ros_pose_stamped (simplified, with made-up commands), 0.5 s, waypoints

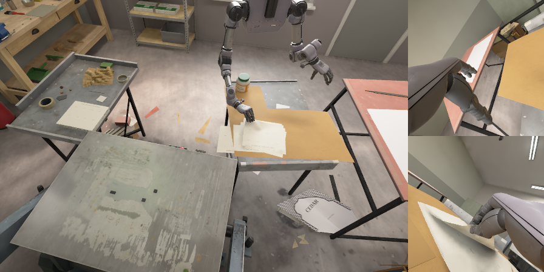R 573 -161 799, 68 38 -63, 55 30 78, 0, tips 14 39 125, 21 51 126, 5 50 125, -11 47 121, -28 48 109. L 460 319 1000, 4 32 -95, -79 -56 -23, 96, tips 15 12 123, 26 -105 124, 5 -106 125, -16 -106 122, -40 -102 103. Base. Camera 1551 -661 1972, -60 9 -80, 15 99 0
right_pose: {position: {x: 0.5726, y: -0.1615, z: 0.7989}, orientation: {x: 0.458, y: 0.777, z: 0.372, w: 0.218}}
right_gripper: {position: 0.0000}
right_thumb: {thumb_x: 0.0138, thumb_y: 0.0386, thumb_z: 0.1252}
right_index: {index_x: 0.0207, index_y: 0.0508, index_z: 0.1258}
right_middle: {middle_x: 0.0050, middle_y: 0.0505, middle_z: 0.1252}
right_ring: {ring_x: -0.0108, ring_y: 0.0472, ring_z: 0.1214}
right_little: {little_x: -0.0282, little_y: 0.0479, little_z: 0.1095}
left_pose: {position: {x: 0.4596, y: 0.3187, z: 1.0005}, orientation: {x: -0.883, y: 0.439, z: 0.054, w: 0.156}}
left_gripper: {position: 0.0960}
left_thumb: {thumb_x: 0.0150, thumb_y: 0.0120, thumb_z: 0.1231}
left_index: {index_x: 0.0259, index_y: -0.1054, index_z: 0.1244}
left_middle: {middle_x: 0.0050, middle_y: -0.1062, middle_z: 0.1253}
left_ring: {ring_x: -0.0161, ring_y: -0.1063, ring_z: 0.1217}
left_little: {little_x: -0.0397, little_y: -0.1020, little_z: 0.1032}
base: {forward: 0.0000, left: 0.0000, turn_left: 0.000}

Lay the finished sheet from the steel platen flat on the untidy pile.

right_pose: {position: {x: 0.5599, y: -0.1695, z: 0.7724}, orientation: {x: 0.459, y: 0.782, z: 0.363, w: 0.215}}
right_thumb: {thumb_x: 0.0163, thumb_y: 0.0570, thumb_z: 0.1186}
right_index: {index_x: 0.0197, index_y: 0.0419, index_z: 0.1225}
right_middle: {middle_x: 0.0050, middle_y: 0.0464, middle_z: 0.1233}
right_ring: {ring_x: -0.0103, ring_y: 0.0475, ring_z: 0.1220}
right_little: {little_x: -0.0284, little_y: 0.0487, little_z: 0.1094}
left_pose: {position: {x: 0.4593, y: 0.3190, z: 1.0007}, orientation: {x: -0.883, y: 0.439, z: 0.054, w: 0.157}}
left_thumb: {thumb_x: 0.0150, thumb_y: 0.0119, thumb_z: 0.1231}
